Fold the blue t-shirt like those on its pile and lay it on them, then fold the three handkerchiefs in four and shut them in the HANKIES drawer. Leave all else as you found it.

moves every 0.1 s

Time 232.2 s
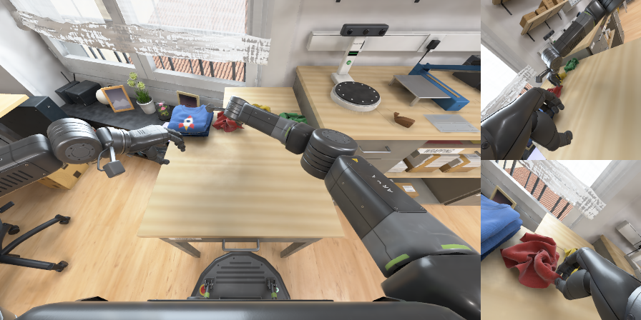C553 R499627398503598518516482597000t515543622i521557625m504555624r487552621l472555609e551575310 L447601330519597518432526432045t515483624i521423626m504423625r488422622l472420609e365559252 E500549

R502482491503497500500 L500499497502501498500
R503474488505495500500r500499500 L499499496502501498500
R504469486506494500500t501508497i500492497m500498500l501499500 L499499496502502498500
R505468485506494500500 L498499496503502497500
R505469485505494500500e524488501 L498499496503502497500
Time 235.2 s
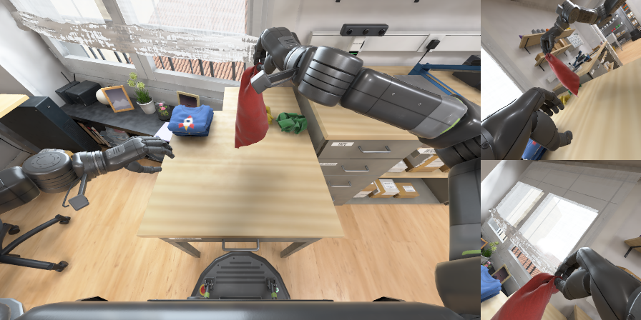C553 R512549363476571566476429566000t515543622i521556625m504553624r487550621l473552610e605553297 L441601323547582533433558453045t515483624i521423626m504423625r488422622l472420609e362553236 E500549

hold
R501500500 L502499499
hold
L502500499
hold
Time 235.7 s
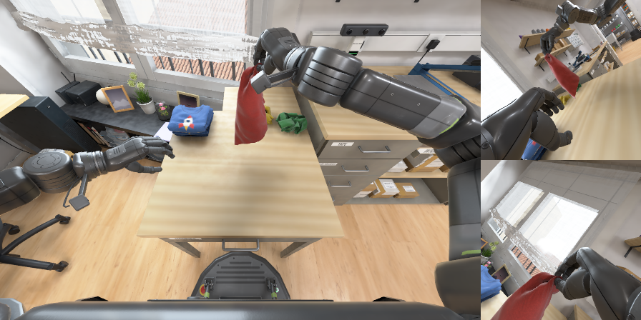C553 R512549363476571566476429566000t515543622i521556625m504553624r487550621l473552610e605553297 L441601323547582533433558453045t515483624i521423626m504423625r488422622l472420609e362554236 E500549

hold
hold
hold
hold
hold
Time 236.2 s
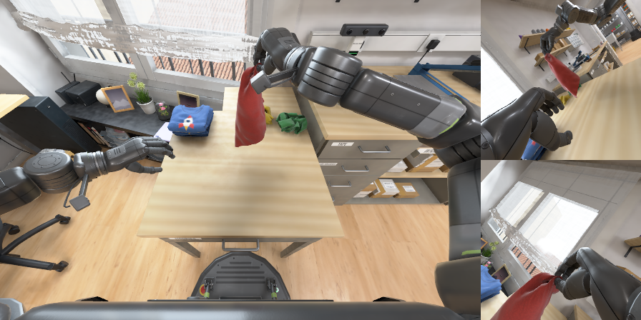C553 R512549363476571566476429566000t515543622i521556625m504553624r487550621l473552610e605553297 L442601323547582533433558453045t515483624i521423626m504423625r488422622l472420609e362554236 E500549

hold
hold
hold
hold
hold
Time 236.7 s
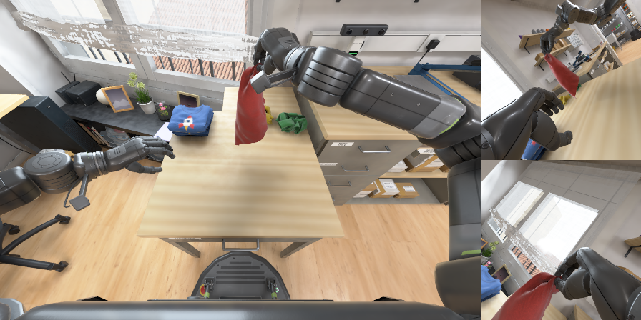C553 R512549363476571566476429566000t515543622i521556625m504553624r487550621l473552610e605553297 L442601323547582533433558453045t515483624i521423626m504423625r488422622l472420609e362554236 E500549

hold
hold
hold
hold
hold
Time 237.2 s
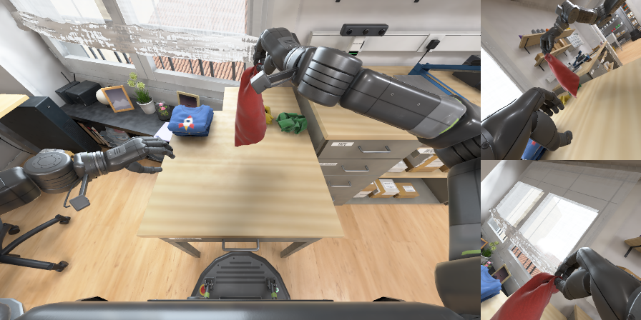C553 R512549363476571566476429566000t515543622i521556625m504553624r487550621l473552610e605553297 L442601323547582533433558453045t515483624i521423626m504423625r488422622l472420609e362554236 E500549

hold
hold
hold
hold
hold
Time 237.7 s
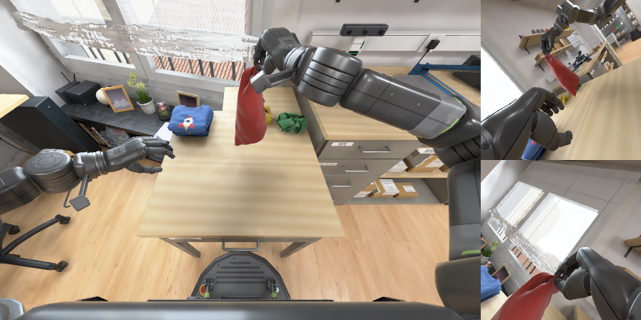C553 R512549363476571566476429566000t515543622i521556625m504553624r487550621l473552610e605553297 L442601323547582533433558453045t515483624i521423626m504423625r488422622l472420609e362554236 E500549

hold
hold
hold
R504499507
R508500515499500500500
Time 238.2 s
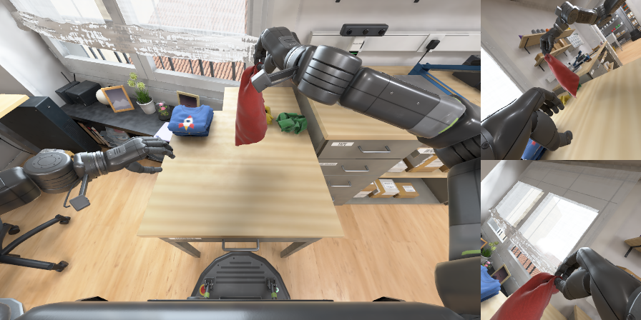C553 R512549365476571566476429566000t515543622i521556625m504553624r487550621l473552610e605553297 L442601323547582533433558453045t515483624i521423626m504423625r488422622l472420609e362554236 E500549

R512503523
R513505528499500500500
R514509529498500499500
R513514526498500499500
R509521517497499499500e501505499
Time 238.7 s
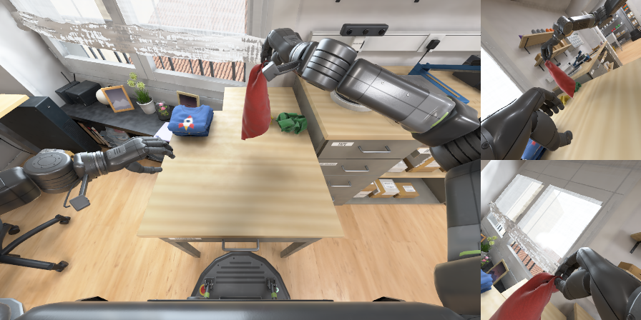C553 R518555379477574564474432569000t515543622i521556625m504553624r487550621l473552610e605555297 L442601323547582533433558453045t515483624i521423626m504423625r488422622l472420609e362554236 E500549

R504527507496499499500e502507498
R501530499497499499500e503511497
R499532494497498499500
R498532491497498499500
R498532490496498498500 L501498499
